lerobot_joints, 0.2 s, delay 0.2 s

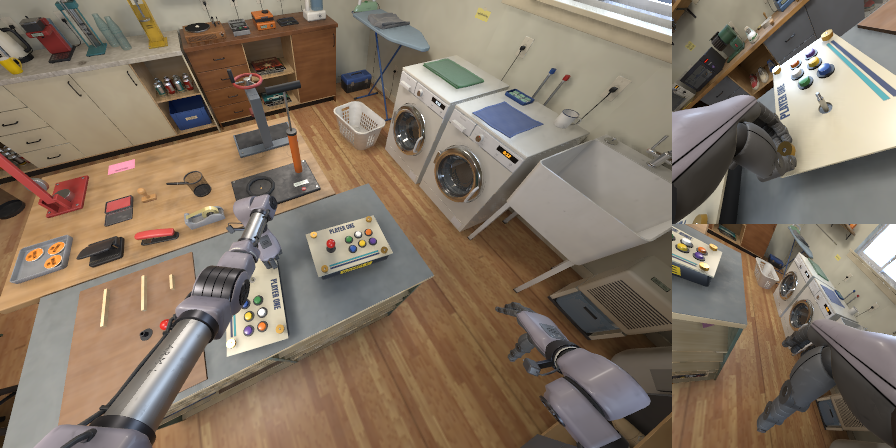R joints -30 65 126 28 -50 44, 398 -420 193, 0 0 -100, 100 0 0, 96, tips 15 -12 123, 26 105 124, 5 106 125, -16 106 122, -40 102 103. L joints 49 9 29 26 -110 -146, 510 324 72, 0 0 -100, 76 65 0, 17, tips 15 -30 124, 22 -62 125, 5 -63 126, -12 -43 56, -28 -40 50. Torso joints 775. Base. Head 11 57. Camera 228 14 855, 53 11 -84, 20 -98 0
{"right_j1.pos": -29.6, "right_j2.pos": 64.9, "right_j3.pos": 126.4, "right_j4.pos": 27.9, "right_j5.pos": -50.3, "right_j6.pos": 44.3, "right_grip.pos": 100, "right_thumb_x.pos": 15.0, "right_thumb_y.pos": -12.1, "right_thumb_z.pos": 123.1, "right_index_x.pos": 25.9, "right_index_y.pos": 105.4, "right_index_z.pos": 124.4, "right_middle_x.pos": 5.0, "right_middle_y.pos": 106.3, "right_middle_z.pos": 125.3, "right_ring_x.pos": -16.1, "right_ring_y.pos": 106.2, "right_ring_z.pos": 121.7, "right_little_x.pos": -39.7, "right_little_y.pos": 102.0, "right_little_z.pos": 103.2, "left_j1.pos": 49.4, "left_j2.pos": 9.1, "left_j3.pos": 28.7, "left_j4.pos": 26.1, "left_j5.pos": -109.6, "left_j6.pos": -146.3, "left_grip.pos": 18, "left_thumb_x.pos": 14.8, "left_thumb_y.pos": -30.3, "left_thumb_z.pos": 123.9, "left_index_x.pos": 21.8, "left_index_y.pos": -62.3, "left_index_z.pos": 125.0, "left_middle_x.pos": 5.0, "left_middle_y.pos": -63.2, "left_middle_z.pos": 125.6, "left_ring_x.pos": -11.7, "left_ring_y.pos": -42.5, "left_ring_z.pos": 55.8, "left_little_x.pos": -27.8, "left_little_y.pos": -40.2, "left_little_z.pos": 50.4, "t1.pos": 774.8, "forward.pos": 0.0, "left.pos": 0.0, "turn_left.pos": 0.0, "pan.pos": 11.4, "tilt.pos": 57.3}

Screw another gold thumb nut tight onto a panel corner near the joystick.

{"right_j1.pos": -29.8, "right_j2.pos": 65.1, "right_j3.pos": 126.5, "right_j4.pos": 27.8, "right_j5.pos": -50.2, "right_j6.pos": 44.5, "right_grip.pos": 100, "right_thumb_x.pos": 15.0, "right_thumb_y.pos": -12.0, "right_thumb_z.pos": 123.1, "right_index_x.pos": 25.9, "right_index_y.pos": 105.4, "right_index_z.pos": 124.4, "right_middle_x.pos": 5.0, "right_middle_y.pos": 106.3, "right_middle_z.pos": 125.3, "right_ring_x.pos": -16.1, "right_ring_y.pos": 106.2, "right_ring_z.pos": 121.8, "right_little_x.pos": -39.7, "right_little_y.pos": 102.0, "right_little_z.pos": 103.2, "left_j1.pos": 43.4, "left_j2.pos": 11.4, "left_j3.pos": 41.3, "left_j4.pos": 35.2, "left_j5.pos": -110.8, "left_j6.pos": -131.0, "left_grip.pos": 21, "left_thumb_x.pos": 14.2, "left_thumb_y.pos": -28.5, "left_thumb_z.pos": 124.1, "left_index_x.pos": 22.0, "left_index_y.pos": -64.8, "left_index_z.pos": 125.2, "left_middle_x.pos": 5.0, "left_middle_y.pos": -65.3, "left_middle_z.pos": 125.9, "left_ring_x.pos": -11.6, "left_ring_y.pos": -42.6, "left_ring_z.pos": 55.7, "left_little_x.pos": -27.4, "left_little_y.pos": -39.8, "left_little_z.pos": 50.6, "t1.pos": 774.7, "forward.pos": -0.1, "left.pos": 0.0, "turn_left.pos": 0.0, "pan.pos": 11.3, "tilt.pos": 57.3}
